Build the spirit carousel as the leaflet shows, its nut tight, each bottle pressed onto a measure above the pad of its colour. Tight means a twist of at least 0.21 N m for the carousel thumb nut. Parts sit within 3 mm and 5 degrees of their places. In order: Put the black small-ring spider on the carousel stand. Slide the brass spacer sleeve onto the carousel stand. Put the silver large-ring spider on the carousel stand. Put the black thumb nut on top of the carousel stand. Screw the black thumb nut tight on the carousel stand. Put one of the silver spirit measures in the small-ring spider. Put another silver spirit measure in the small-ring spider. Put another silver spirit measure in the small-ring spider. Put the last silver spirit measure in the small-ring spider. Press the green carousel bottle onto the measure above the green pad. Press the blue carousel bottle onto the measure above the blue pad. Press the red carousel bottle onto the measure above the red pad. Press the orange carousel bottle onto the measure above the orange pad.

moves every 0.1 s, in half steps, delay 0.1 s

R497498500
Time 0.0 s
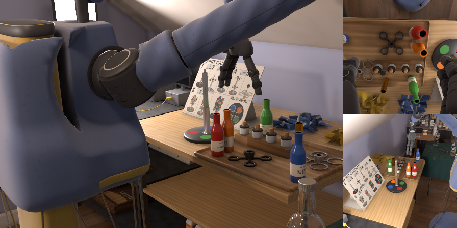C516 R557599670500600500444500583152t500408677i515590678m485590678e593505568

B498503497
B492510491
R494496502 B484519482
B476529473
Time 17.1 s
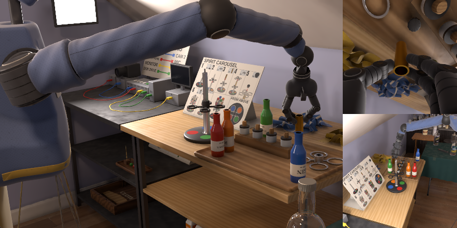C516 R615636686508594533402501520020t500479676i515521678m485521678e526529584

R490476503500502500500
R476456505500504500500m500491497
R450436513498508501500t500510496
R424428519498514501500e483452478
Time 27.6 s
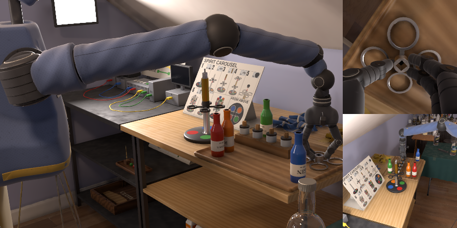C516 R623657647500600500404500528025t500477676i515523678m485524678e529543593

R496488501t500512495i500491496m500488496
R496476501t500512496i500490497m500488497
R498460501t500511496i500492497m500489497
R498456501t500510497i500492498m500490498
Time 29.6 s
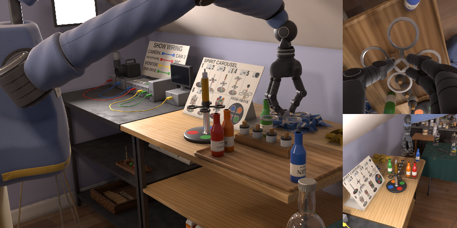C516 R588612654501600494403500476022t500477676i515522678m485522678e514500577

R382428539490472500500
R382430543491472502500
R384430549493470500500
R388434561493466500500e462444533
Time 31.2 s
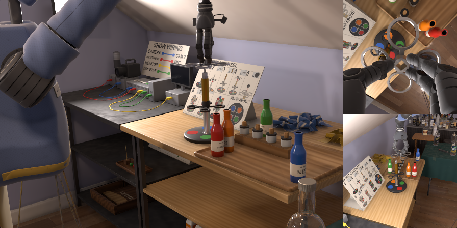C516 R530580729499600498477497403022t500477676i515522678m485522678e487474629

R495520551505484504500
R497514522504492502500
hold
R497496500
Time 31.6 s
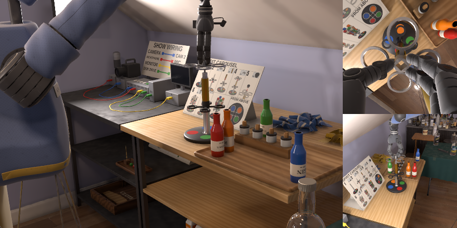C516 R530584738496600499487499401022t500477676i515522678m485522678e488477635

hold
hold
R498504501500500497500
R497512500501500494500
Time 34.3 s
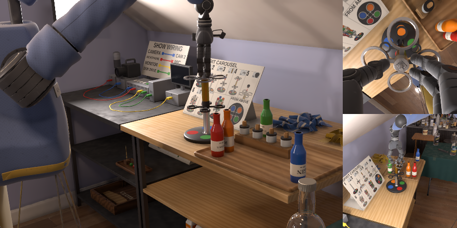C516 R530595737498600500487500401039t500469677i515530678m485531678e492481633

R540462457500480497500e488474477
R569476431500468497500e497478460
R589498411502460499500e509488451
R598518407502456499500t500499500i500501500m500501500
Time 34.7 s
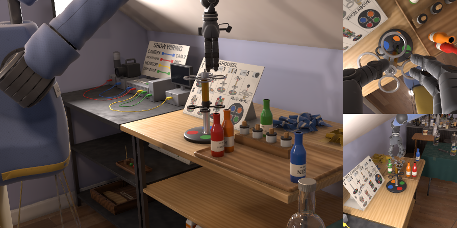C516 R541589727500600500504500400040t500468677i515530678m485531678e491476625

R603536411502458499500e540526453
R602548419500460497500t500499500i500502500m500501500e559554456
R602560426499464498500t500499500e576582458
R599570431500468500500t500499500m500501500e578594467
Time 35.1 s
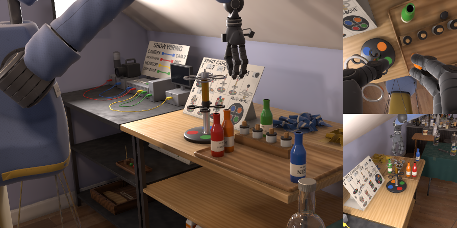C516 R563597709500600501534501406042t500467677i515532678m485532678e501485615

R595580434500470500500t500499500i500501500e571596472
R588586434499470498500t500498500i500501500m500502500e560592480
R583588433499470498500i500501500e548580487
R577592435499472498500t500499500e538570494
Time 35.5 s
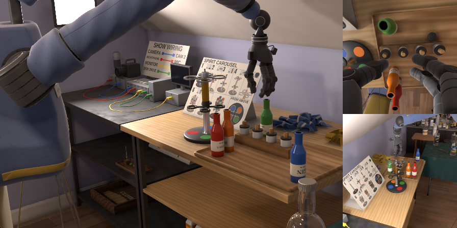C516 R583614694499600501554502416045t500465677i515533678m485533678e514502609

R574598435500472497500
R568602437500474497500
R558596444500478497500
R546588458499482496500
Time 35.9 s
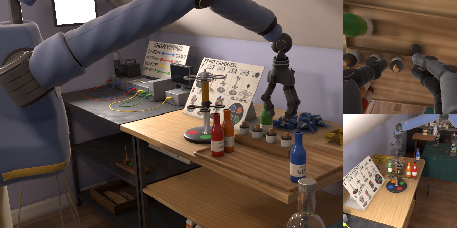C516 R598635680498600501570502428046t500465677i515533678m485534678e520515607

R528570474499488496500
R513552488500494497500
R502528496
hold
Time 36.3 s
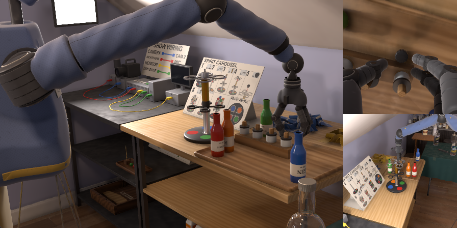C516 R605649675499600501575501434046t500465677i515533678m485534678e523522607

R497498502
hold
R500500503
R499512506
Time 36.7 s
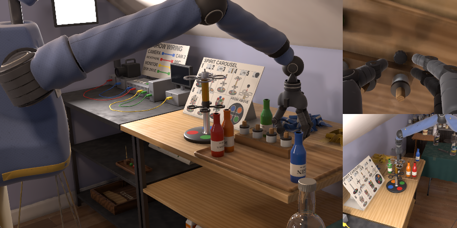C516 R605650675500600501575501434046t500465677i515533678m485534678e523522607

R500526507
R499534506
R498532504499500498500t500504500i500496500m500495500
R497518502t500512500i500488500m500487500
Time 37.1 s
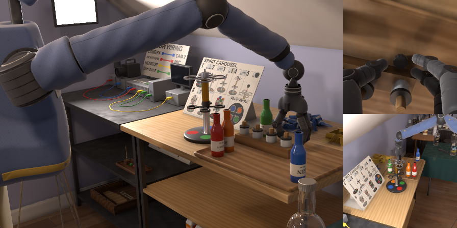C516 R605656676500600501575501434046t500465677i515533678m485534678e524527608

R498506501t500502500i500499500m500498500
Rt500509498i500493499m500493498
Rt500505500i500495500m500495500
Rt500508498i500493498m500492498
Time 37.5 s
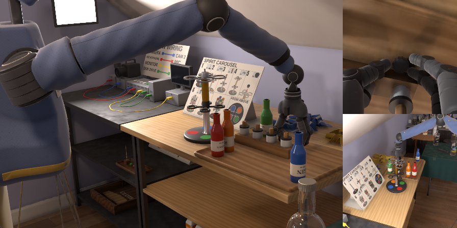C516 R605658676500600500575500434029t500474676i515526678m485525678e524528608

R497496502t500512496i500491497m500489497
R496488501t500512495
R496476501t500510497i500494499
R498462501t500508498i500495499m500491498
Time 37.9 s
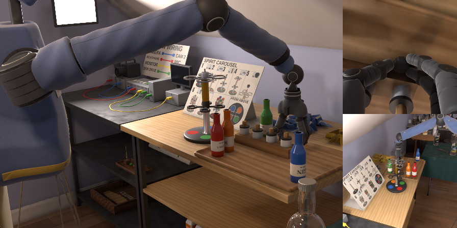C516 R605657676500600500575500434022t500478675i515521677m485523678e524526608

R498458501t500507498
R498468501t500507498i500496499m500492498
Rt500506498i500497499m500493498
hold
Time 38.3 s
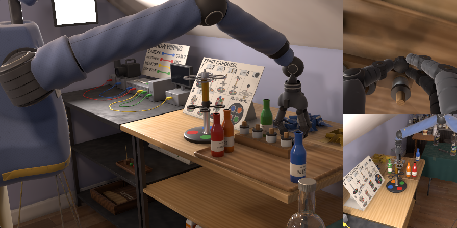C516 R605650676501600501575500434023t500477676i515521677m485523678e523523608

Rt500505498i500498499m500494498
R497494502i500498500
R495476504500498500500
R492452509498494501500
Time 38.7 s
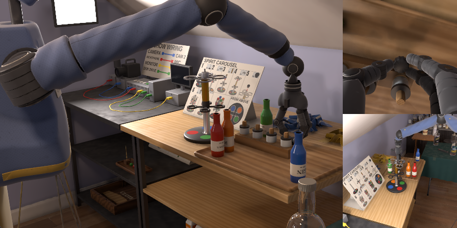C516 R605650676500600500575500434023t500477676i515522678m485523678e522522608

R484428519497486502500t500505499
R472412533497478502500
R452404539498474501500
R430404543500476500500
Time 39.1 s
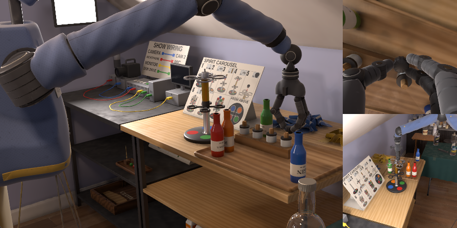C516 R601635681499600499582500443023t500476676i515522678m485523678e517510612

R412410539502482499500
R399418538504486499500
R393426537504490499500t500507498i500496499m500492498
R393430540504492499500
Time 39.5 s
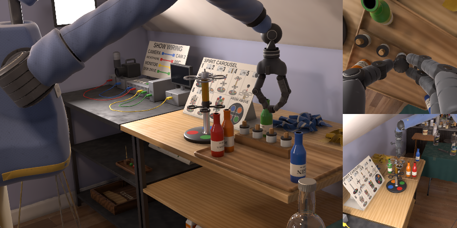C516 R583618689501600501589499454023t500477676i515522678m485523678e509493606

R394430549504494499500
R397430559506496501500t500506498i500497499m500493498
R404432569504496502500
R409434575501496502500i500498499
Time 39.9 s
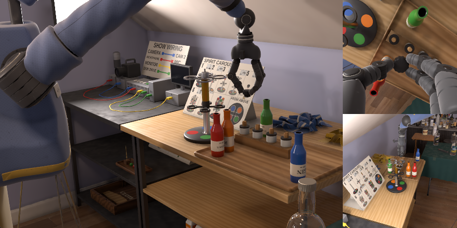C516 R561604699503600504591499458023t500477676i515521678m485523678e502483604

R415436586500496503500
R418438591497496502500t500504499m500494498
R426440595495498504500i500499500m500495498
R429446595495498504500
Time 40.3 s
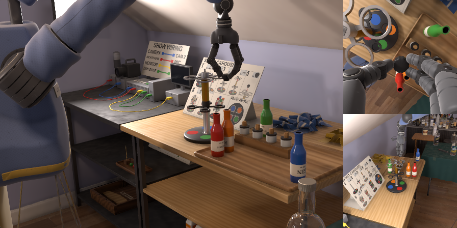C516 R544591717502600503592499461023t500476676i515522678m485523678e494476617

R435456586
R442466576498498501500
R457486557498498501500
R472502539
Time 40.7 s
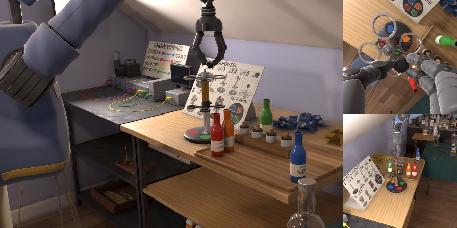C516 R532583734501600501592500462024t500476676i515522678m485523678e487474631

R484508519
hold
hold
hold
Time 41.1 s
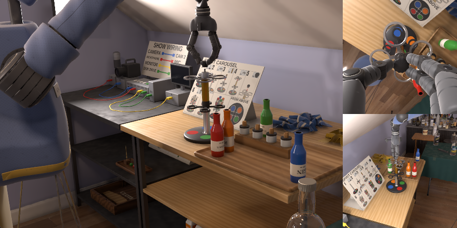C516 R529584737500600501592500462024t500476676i515522678m485523678e487475633

R496504498
R493510498
R496514498
R497516500
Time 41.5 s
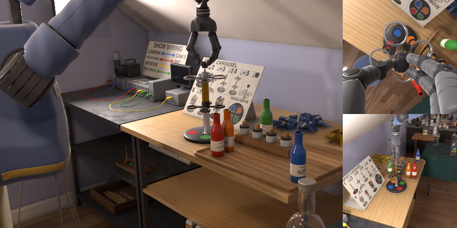C516 R529586737500600501593500462024t500476676i515522678m485523678e488476632

R497516500
R497514500500504500500
R497506500500526500500
R497502500500552500500t500506498i500498499
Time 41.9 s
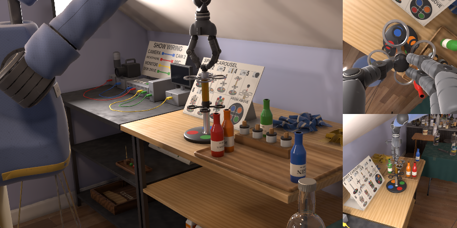C516 R529589737500600501591500460023t500476677i515522678m485522677e490478632

R498500501498578501500i500497499m500495499
R500500500497598500500t500507498m500494499
R500500500497608500500t500508497i500497499
R500500500499610498500
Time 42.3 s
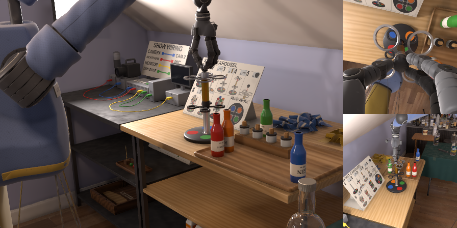C516 R529589737500600500554500416023t500476676i515521678m485522678e495484631

R500500500499610498500
R500500500499610498500t500507498
R500500500498608501500
R500500497498606501500
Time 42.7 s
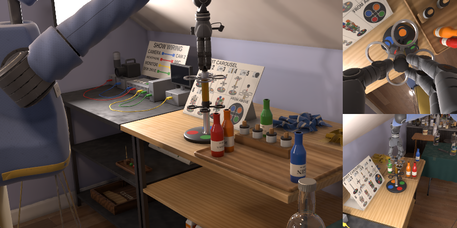C516 R529589737501600500478500402023t500476676i515521678m485522678e501492630

R500500497499604498500
R500500497499604498500
R500500497497604500500e515528506
R500500497498602501500e508516507
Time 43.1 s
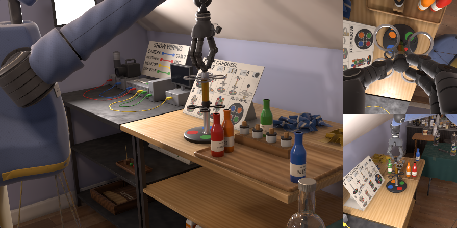C516 R530589737500600500418500443023t500476676i515521677m485522678e506498630

R499500496499600498500e504508502
R499500496499600498500e502506503
R498500497498600501500e501504504
R498500497498600501500e501504502
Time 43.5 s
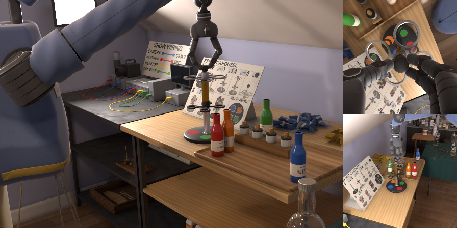C516 R530589737500600500401500512023t500477676i515522678m485522678e506499630

R498500497499600498500e501504502
R498500497499600498500e503506500
R498500497499600498500e504506502
R496500498498600501500e504506502
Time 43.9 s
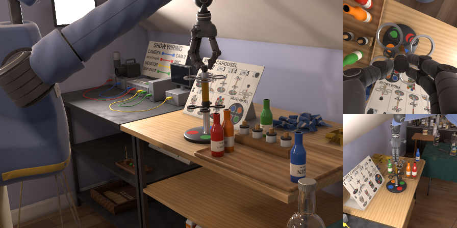C516 R530589736500600500433500574023t500477676i515522678m485523678e506499629

R496500498498600501500e502506503
R496500498500600500500e503506500
R496500498499600498500e503506500
R496500498497600500500e502506503
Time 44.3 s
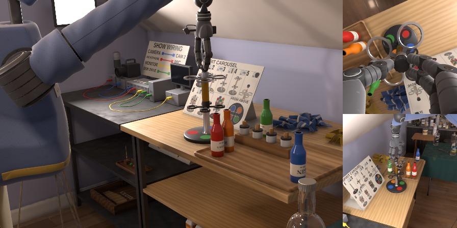C516 R529589736500600501498499600023t500478676i515523678m485523678e507499628

R497500500498600501500e502506506
R497500500500600500500e502506503
R497500500500594500500e498498501
R497500500500582500500e486478505
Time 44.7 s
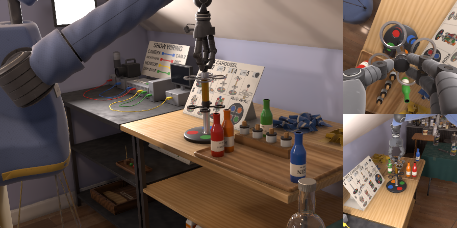C516 R529589736500600501564500577023t500478676i515523678m485523678e507499628

R497500500500562500500e478466507
R497500500499534498500
R499498498500512500500
hold
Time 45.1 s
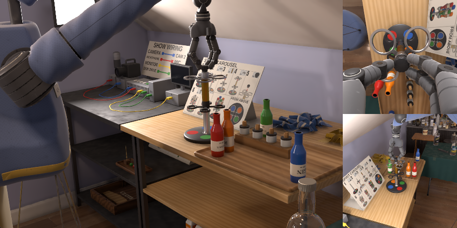C516 R529589736500600500587500549023t500477676i515523678m485523678e503494629

hold
Rt500504499i500498500m500495499e493492508
R499500498499494498500t500501500i500499500m500499500e489486508
R499500498499474498500t500499500i500501500m500501500e484480509
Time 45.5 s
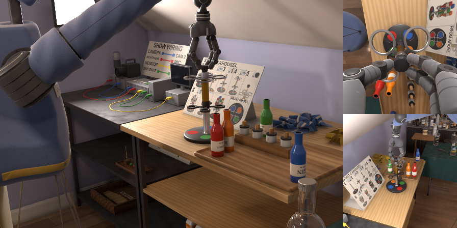C516 R529589736500600501587500549023t500477676i515523678m485522678e502492629

R499500498500448500500t500498500i500503500m500503500
R499500498500420500500t500496500i500503500m500504500
R499498498500402500500t500495500i500504500m500506500e474472509
R498496501500394500500i500504500
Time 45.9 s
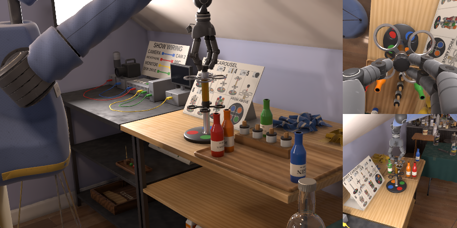C516 R529590736500600500558500581030t500474677i515527678m485526678e498487629

R498494501500394500500t500497500i500503500e470466513
R498496501501392502500i500501500
R500498503501390502500e466468515
R500498503502388499500i500499500
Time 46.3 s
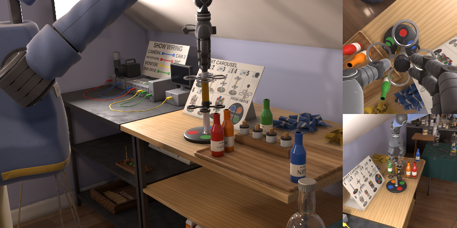C516 R529590736499600500485500599037t500470677i515530678m485529678e491480632

R500496503502388499500e460466517
R498496501502388499500
R500498503500386500500e457470522
R500498503500384500500
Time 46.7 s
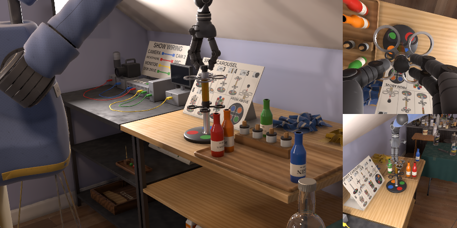C516 R530590736500600499418500557037t500470677i515529678m485529678e482472635

R498498504503384500500e455472524
R498496504503384500500
R497496502502384499500
R495498504502382499500
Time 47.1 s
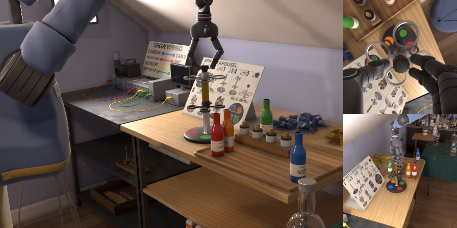C516 R530590737500600499403500476037t500470677i515529678m485529678e472466640

R495498504503382500500
R497496502501390502500e460484527
R496496501502402499500e471490522
R494498502502412499500e493500508
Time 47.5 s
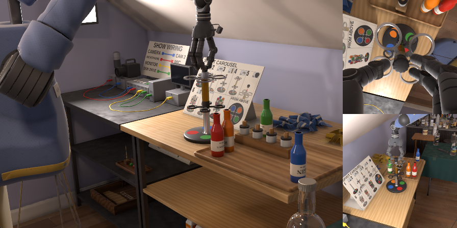C516 R530589737500600499451499413037t500470677i515529678m485529678e463461645

R496500501503416500500e512506496
R499498498501418502500e509506498
R497496500500418500500e506504501
R496496501500418500500e506504501
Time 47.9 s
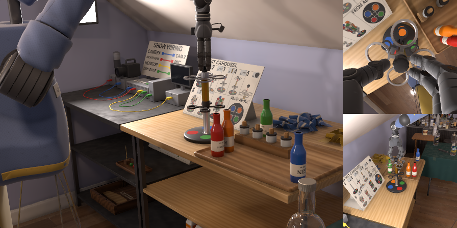C516 R529590737500600500510500401037t500470677i515529678m485529678e463462645

R496496501502416499500e502502503
R494498499502416499500e504504502
R494498499500416500500e502504503
R497498500500418500500e502504503
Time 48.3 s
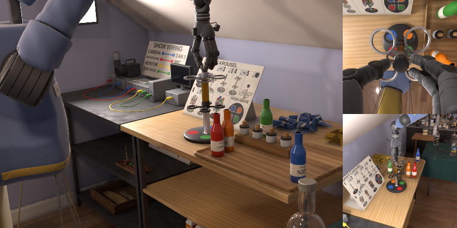C516 R529590737500600500565500424037t500470677i515529678m485529678e463461644

R497498500500420500500e506504501
R497498500500426500500e517508492
R499498498500440500500t500505500i500495500m500494500e524512489
R499498498500466500500e523512490
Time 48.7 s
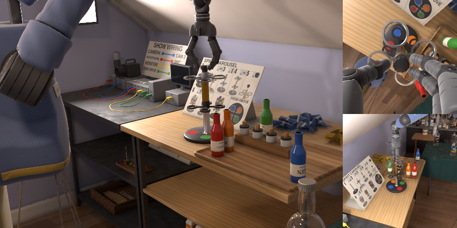C516 R529590737500600500595500470037t500470677i515529678m485529678e465462643

R497498500t500505500i500495500m500494500
Rt500501500i500499500m500499500
R497498502500510500500t500505499i500497499m500497499
R497498502500532500500t500509497i500494498m500494498
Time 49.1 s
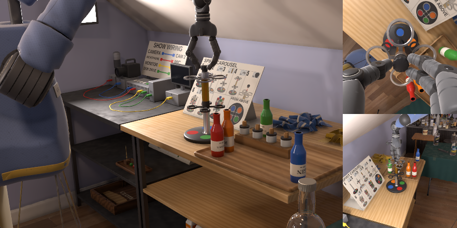C516 R529590737500600500598500479027t500474677i515524678m485523678e466462642

R498498501500560500500t500507497m500495498
R500498500500590500500t500507497i500493498m500493498
R500498503499612498500t500508497i500493498
R500496503497620500500t500510497i500493498m500493498
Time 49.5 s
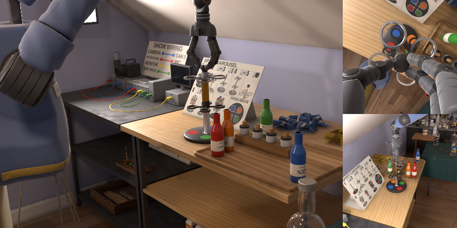C516 R529590737500600501575501434023t500476676i515522678m485521677e473466638

R498498501498620501500t500511497i500493498m500493498
R501498502500620500500
R502496499499620498500t500510497
R500498500497618500500t500509497m500494498
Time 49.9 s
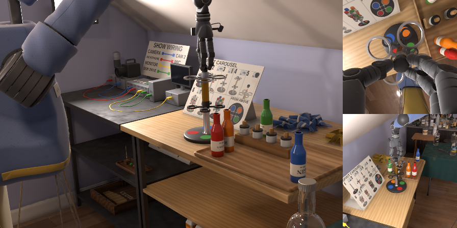C516 R529590737500600501498501400023t500477676i515522678m485521678e484473634

R500498500497616500500i500494498
R500498500497614500500t500508497
R500498497497612500500i500495499m500495499
R500498497498612501500t500507498
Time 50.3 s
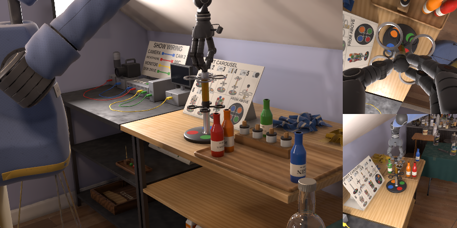C516 R530590737500600500425500434023t500477676i515522678m485521678e493482632

R499498496500610500500e533538498
R498498497499608498500m500494498
R496498498497606500500t500505498
R496500498498604501500i500495498m500494498
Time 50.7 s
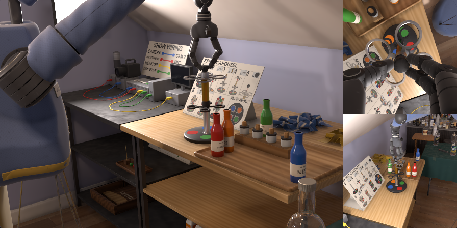C516 R530590737500600500400500508023t500477676i515522678m485522678e499489630

R498500497498604501500i500496498m500495498e524536499
R498498497497604500500
R496498498497604500500i500495499m500493498
R494500499499604498500t500507498i500492498m500491497
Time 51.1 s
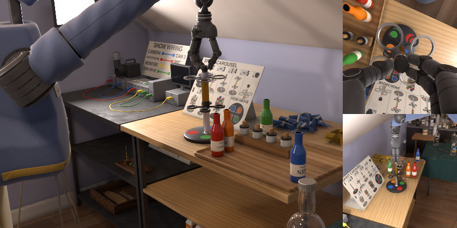C516 R530590736499600500432500574023t500478676i515523678m485523678e504496629

R496498501499602498500e517528500
R496498501500600500500e510516503
R496498501500600500500e504508502
R497498500500600500500t500506498i500493498m500492498e502506503
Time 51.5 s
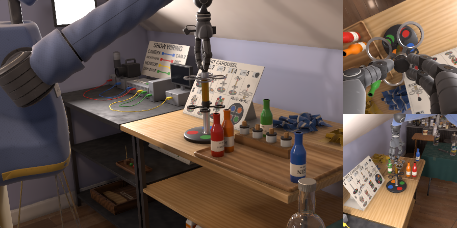C516 R529590736499600501500499600023t500478676i515523678m485523678e507499628

R497498500497600500500e501504504
R497498500497600500500e501504504
R497498502500600500500e501504504
R498498501500590500500t500506498i500494498m500493498e490488503
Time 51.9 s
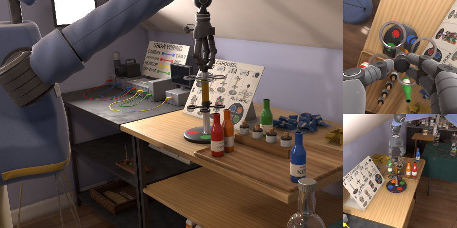C516 R529590736499600500566500575023t500477676i515523678m485522678e507500629

R497498500500576500500e476466505
R497498500499550498500m500494498e479468506
R497498500499522498500
hold
